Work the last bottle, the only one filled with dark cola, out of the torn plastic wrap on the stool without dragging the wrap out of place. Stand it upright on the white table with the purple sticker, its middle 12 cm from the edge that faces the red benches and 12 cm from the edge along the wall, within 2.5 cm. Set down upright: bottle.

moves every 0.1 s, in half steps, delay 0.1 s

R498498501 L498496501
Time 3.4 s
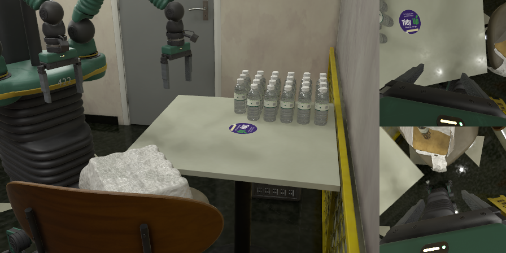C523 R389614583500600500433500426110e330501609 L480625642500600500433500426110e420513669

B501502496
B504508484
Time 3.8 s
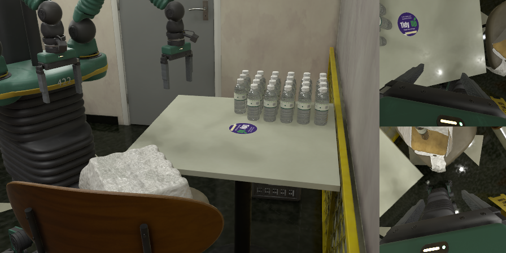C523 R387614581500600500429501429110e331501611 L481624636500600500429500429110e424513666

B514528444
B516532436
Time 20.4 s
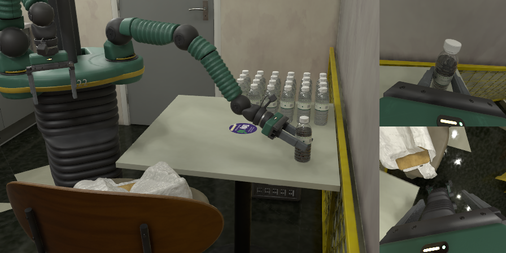C523 R384614575500600500408500462110e342501625 L592662573579538453449500414047e489581634

L497514497
L495502498
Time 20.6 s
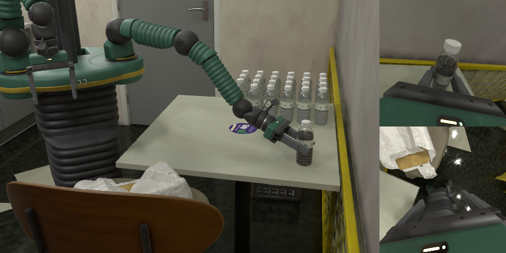C523 R384614575500600500408500462110e342501625 L592664573580538453449500414047e489584634

hold
hold
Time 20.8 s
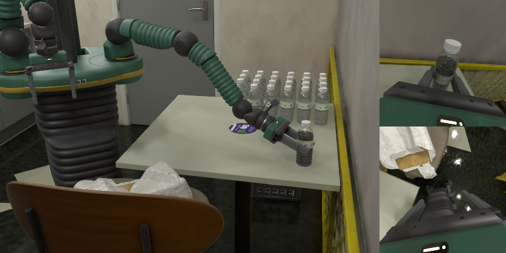C523 R383614575500600500408500462110e342501625 L592664573579538452449500414047e489584634

hold
L496502500500500500529
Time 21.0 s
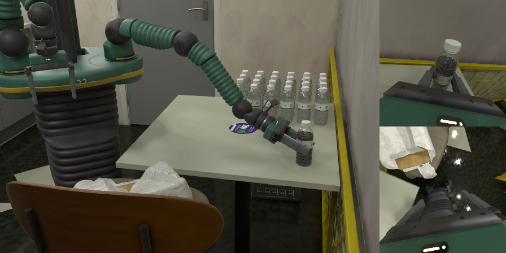C523 R384614575500600500408500462110e342501625 L592664572579538452449500414047e489584634

hold
hold
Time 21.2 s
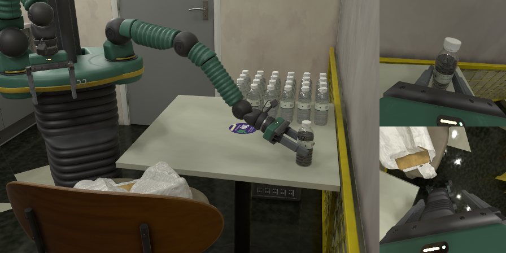C523 R384614575500600500408500462110e342501625 L592665572579538453449501414070e489584634

hold
hold
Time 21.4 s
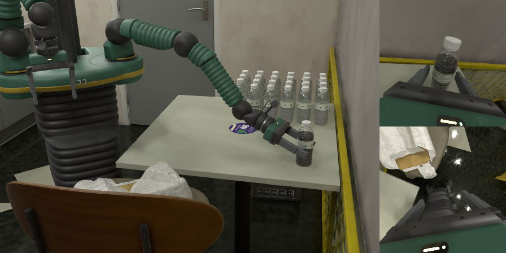C523 R384614575500600500408500462110e342501625 L592665572579538453449500414076e489584634

hold
hold
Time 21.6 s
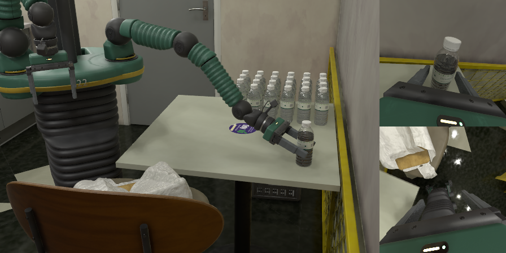C523 R384614575500600500408500462110e342501625 L592665572579538453449500414076e489584634

hold
L496492500
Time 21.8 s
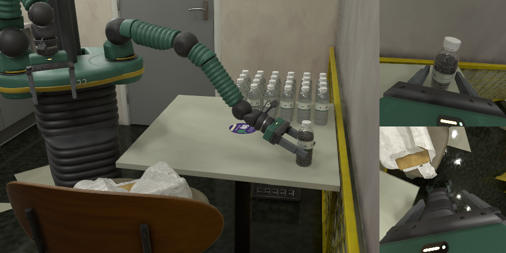C523 R384614575500600500408500462110e342501625 L592665572579538452448500414076e489584634

hold
hold
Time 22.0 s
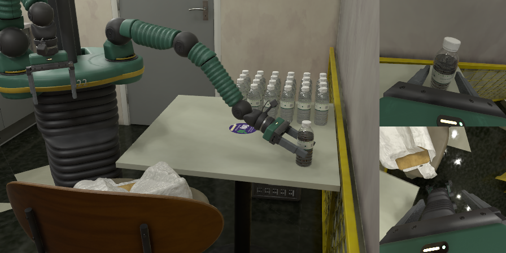C523 R384614575500600500408500462110e342501625 L592664572579538452449500414076e489584634

hold
L481488511500500500534
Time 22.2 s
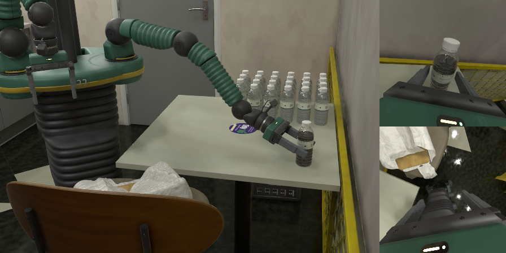C523 R384614575500600500408500462110e342501625 L592664572579538452448500414076e489584634

L464476522
L444460533
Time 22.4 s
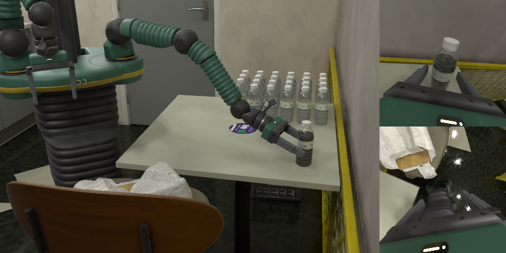C523 R384614575500600500408500462110e342501625 L589663573579538453449500414092e489582634

L432452540
L427450543
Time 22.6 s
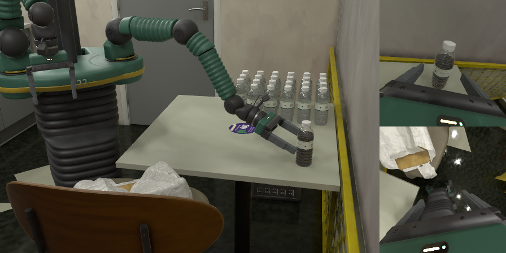C523 R384614575500600500408500462110e342501625 L581658578579538452448500414110e488568634

L427452543
L438458538
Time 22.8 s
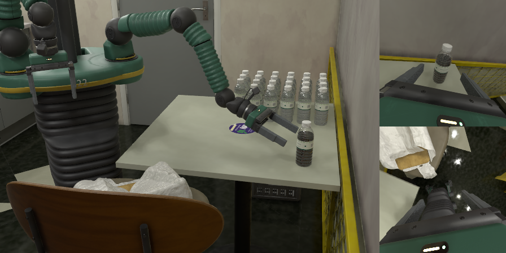C523 R384614575500600500408500462110e342501624 L573653583579538452448500414110e487558635

L452466530
L472480516
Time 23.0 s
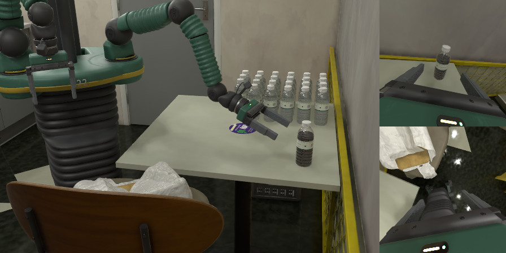C523 R384614575500600500408500462110e342501624 L568650586579538452448500414110e485553635

L490490507
hold
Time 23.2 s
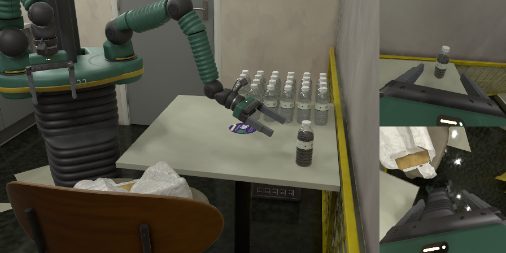C523 R384614575500600500408500462110e342501624 L567649587579538452448500414110e485552636

hold
hold
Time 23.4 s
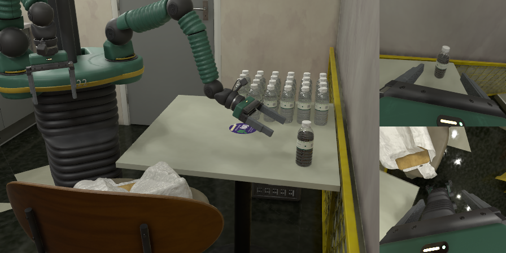C523 R384614575500600500408500462110e342501624 L567649587579538452448500414110e485552636

L496496502
hold
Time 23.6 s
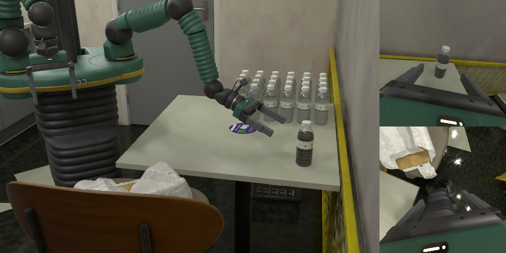C523 R384614575500600500408500462110e342501624 L567649587579538452448500414110e485552636

hold
hold
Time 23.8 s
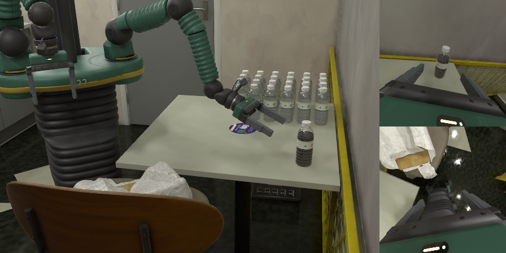C523 R384614575500600500408500462110e342501625 L567649587579538452448500414110e485552636

hold
hold
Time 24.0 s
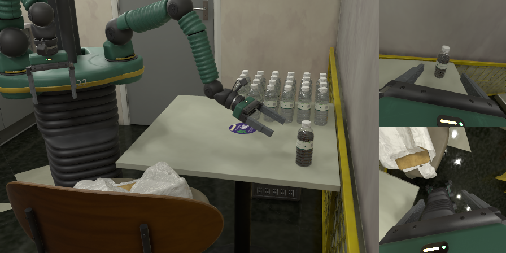C523 R384614575500600500408500462110e342501625 L567649587579538452448500414110e485552636

done
